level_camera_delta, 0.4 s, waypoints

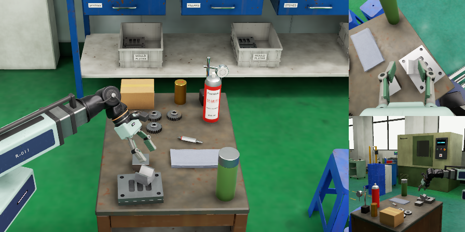R -76 1131 1372, 56 78 -28, -45 0 -89, 55. Base. Camera 1263, 1 58 81, 100 -1 0

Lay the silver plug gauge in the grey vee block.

R546532606500493499489 B500500500
